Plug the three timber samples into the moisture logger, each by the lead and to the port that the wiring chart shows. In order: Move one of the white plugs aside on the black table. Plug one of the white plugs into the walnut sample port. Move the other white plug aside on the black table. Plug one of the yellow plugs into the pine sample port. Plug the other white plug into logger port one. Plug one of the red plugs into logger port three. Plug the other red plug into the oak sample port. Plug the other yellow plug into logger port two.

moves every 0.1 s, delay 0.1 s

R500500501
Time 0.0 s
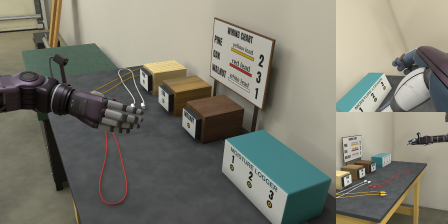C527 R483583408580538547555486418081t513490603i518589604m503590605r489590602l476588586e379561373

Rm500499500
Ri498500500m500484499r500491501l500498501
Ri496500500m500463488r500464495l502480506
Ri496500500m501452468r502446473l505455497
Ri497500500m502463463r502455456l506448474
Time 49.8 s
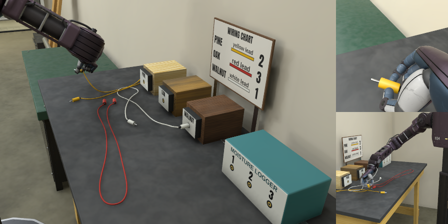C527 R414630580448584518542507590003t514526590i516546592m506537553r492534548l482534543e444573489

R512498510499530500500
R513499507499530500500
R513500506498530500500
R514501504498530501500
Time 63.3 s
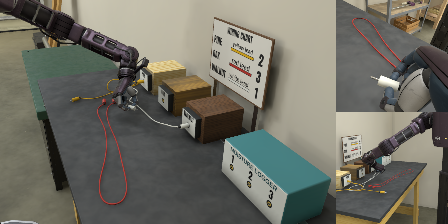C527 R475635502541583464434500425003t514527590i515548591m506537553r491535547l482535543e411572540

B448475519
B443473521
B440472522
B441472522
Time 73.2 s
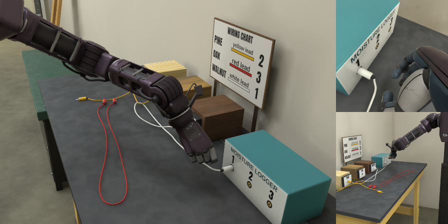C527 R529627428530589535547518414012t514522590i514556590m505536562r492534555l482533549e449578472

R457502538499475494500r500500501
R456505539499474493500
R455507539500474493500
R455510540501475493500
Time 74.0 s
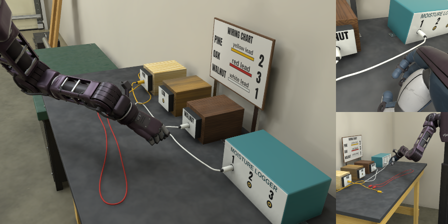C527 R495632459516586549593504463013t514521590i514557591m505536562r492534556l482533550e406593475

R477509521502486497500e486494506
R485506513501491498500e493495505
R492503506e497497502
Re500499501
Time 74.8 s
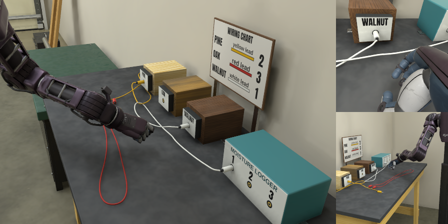C527 R484637469509583554599500483013t514521590i514557591m505536562r492534556l482533550e398591478

B517503523
R499500502 B530506540
B541508554
B548510563
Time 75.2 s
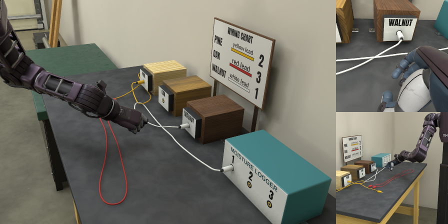C527 R476636486504583555600500492013t514521590i514557591m505536562r492534556l482533550e392591486

B551511568
B549511566
B543510559
B534508546
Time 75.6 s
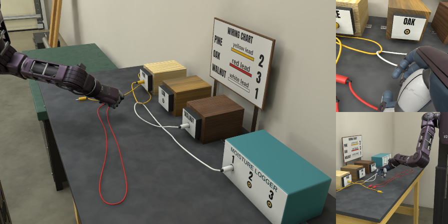C527 R451637527494584554599500511013t514521590i514557591m505536562r492534556l482533550e369591509

B523505531
B510502514
hold
hold
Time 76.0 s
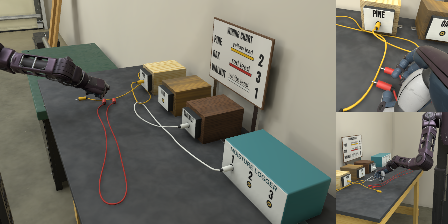C527 R439637541490584554598500519013t514521590i514557591m505536562r492534556l482533550e356591519

hold
hold
hold
hold
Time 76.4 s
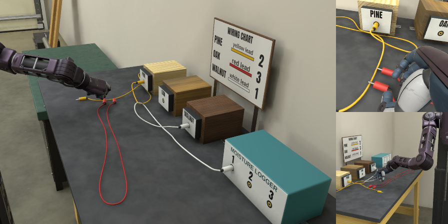C527 R439637540490584554598500519013t514521590i514557591m505536562r492534556l482533550e356591519

hold
R505508505e509498506
R510517511500499500500e516497511
R510521512e517500508
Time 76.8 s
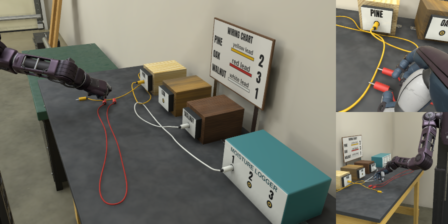C527 R441639542489583554598500519013t514521590i514557591m505536562r492534556l482533550e357591519

R507519508500499500500e512504501
R502516503
R497513500
R493510498e498501498
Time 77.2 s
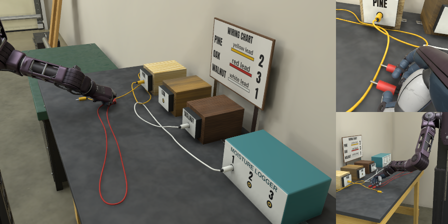C527 R443646545489583554598500520013t514521590i514557591m505536562r492534556l482533550e362592521

R492507498t500505500i500496500e497498501
R494504499e499496504
R497503500i500495500e502496505
Ri501495500e503497504
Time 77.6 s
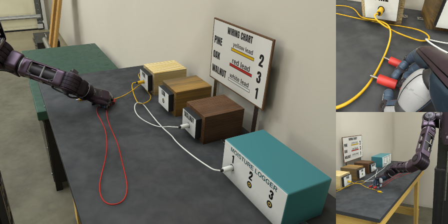C527 R441649544489583554598500520008t514525591i515554591m505536562r492534556l482533550e361591521

Rt501501500i501495500
Rt500501500i500495500
Rt500498500i500499500
Rt500503498i500496498m500500499r500500499l500500499
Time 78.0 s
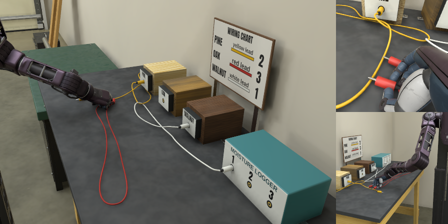C527 R441649544489584554598500520004t514526591i515550592m505536562r491534556l482533550e362590522

R499498499t501509495i502491495m500500497r500500497l500500498
R498493499t502515493i503486492l501500498
R498488500t502516492i503485491m500500497l501500498
R499485500t502516492m500500497r500500498l501501498
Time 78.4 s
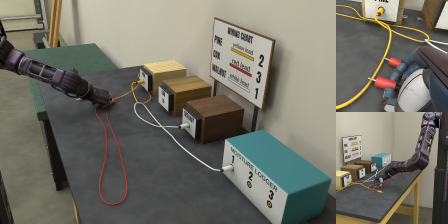C527 R441648544489584554598500520003t515527590i515548591m506536560r491534553l482533548e362590522

R500482500t502517492r500500498
R500477499i503485490m500500497r500500498l500500498
R500475499t502516491r500500498l500500498e499490510
R499478500e500490510
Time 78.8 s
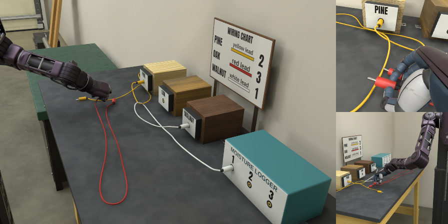C527 R441640544489583554598500520002t514528590i516548592m506536556r492534551l482534546e360588524

R499484500m500500498r500500498l500500498
hold
hold
Rm500501498r500501498l500501499
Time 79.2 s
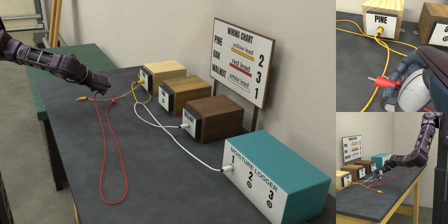C527 R441634544489583554598500520002t514528590i515548592m506536554r492534549l482534544e360585527

hold
B499500499
B492499492
B478498479
B463496466
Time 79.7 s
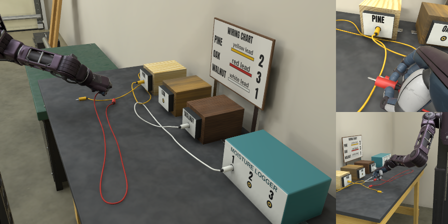C527 R443635542490584554598500518003t514528590i515548592m506537553r492535547l482535543e361585526

B451495455
B444495448
B443496446
B448496451
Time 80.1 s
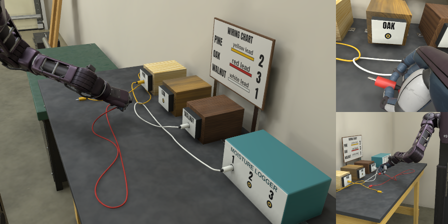C527 R468635508497583555600500505003t515528590i515548592m506537553r492535547l482535543e381585507

B456496459
B469497471
B485498486
B491497491
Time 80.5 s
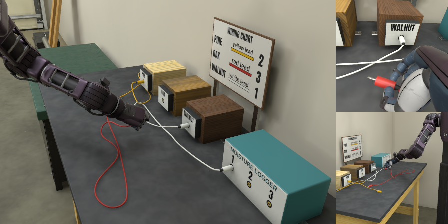C527 R482634480503583556600500494003t515528590i515548592m506537553r492535547l482535543e398585486

B483493482
B469489467
B456484455
B448482448
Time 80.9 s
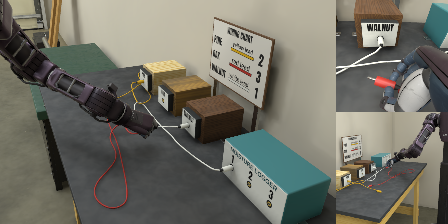C527 R491635466507584554599500487003t515528590i515548592m506537553r492535547l482535543e407585477

B445481445
B450483449
B459485458
B471490470
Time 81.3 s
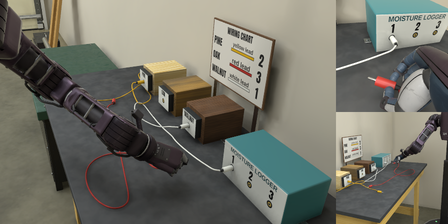C527 R511635424515583553596500472003t515528590i515548592m506537553r492535547l482535543e428585450

B486495485
hold
hold
hold
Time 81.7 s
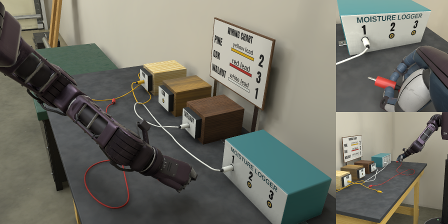C527 R514634414517583553595500469003t515528590i515548592m506537553r492535547l482535543e435585439

hold
hold
hold
R499499500
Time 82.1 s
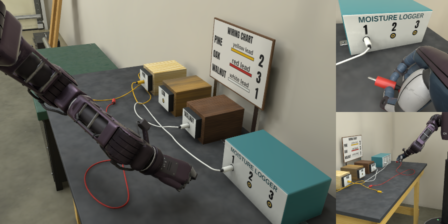C527 R514635414517583553595500469003t515528590i515548592m506537553r492535547l482535543e435585440

hold
hold
R506498493500506501500
R513496485501512503500
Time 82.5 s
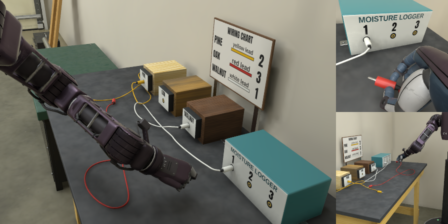C527 R514634414517583552595500468003t515528590i515548592m506537553r492535547l482535543e435585440

R521494478501519504500
R526493473501524505500
R529495470502526506500
R530498468503527506500
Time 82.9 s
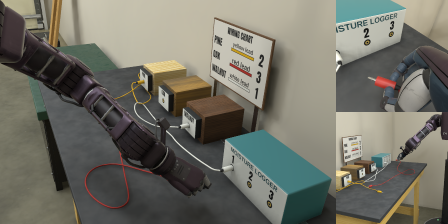C527 R524632405526584548582507443003t515528590i515548592m506537553r492535547l482535543e445580442

R530503468503528506500e550470494
R530506470503527505500e550469489
R530508475503524504500
R530509481503520503500
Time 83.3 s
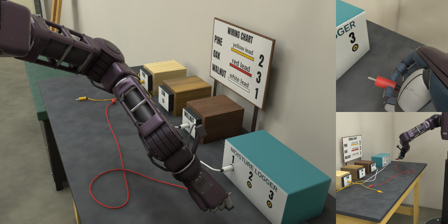C527 R537634392537584540554516417003t515528590i515548592m506537553r492535547l482535543e465568440

R529509492502513502500
R528508501501508501500
R525506507
R520504509
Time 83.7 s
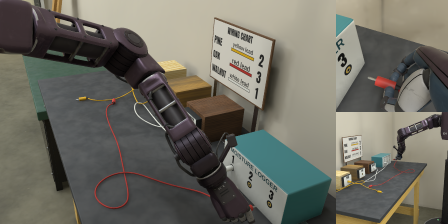C527 R549638389541584536539520410003t515528590i515548592m506537553r492535547l482535543e479560432

R511502506500500500500
hold
hold
hold
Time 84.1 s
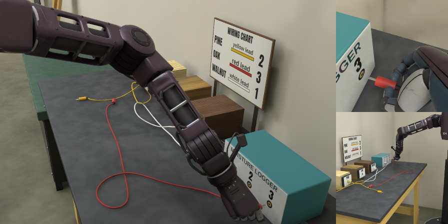C527 R554639391541584536538520410003t515528590i515548592m506537553r492535547l482535543e483558428

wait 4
R501499500
R503500501501500499500
R504500501
R503499501
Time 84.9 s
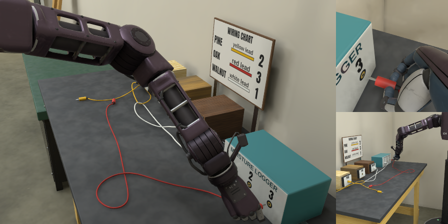C527 R555639392541584536538520410003t515528590i515548592m506537553r492535547l482535543e483558428

R502499501
R502499502
R503499502
R503499502
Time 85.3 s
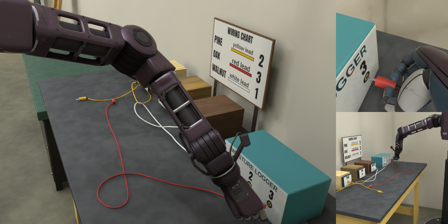C527 R556639392542583536538520410003t515528590i515548592m506537553r492535547l482535543e484557427

hold
R500499501
hold
hold
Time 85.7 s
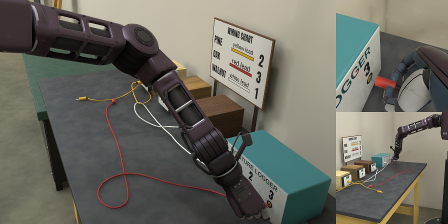C527 R557639392542583536538520410003t515528590i515548592m506537553r492535547l482535543e485557426

R501499502t502518489i504482486r500501499
R503500503t502519489i504481486
R504500504
R505500505i504481485
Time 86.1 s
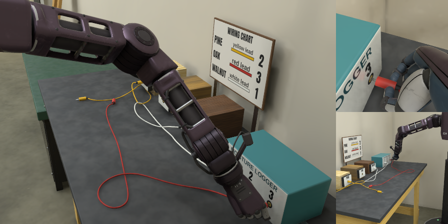C527 R558639393542583536538520410002t514528590i515548592m506537553r492536547l482535543e486556426

R504500505
R504500506t503519488
R505500506
R506500507
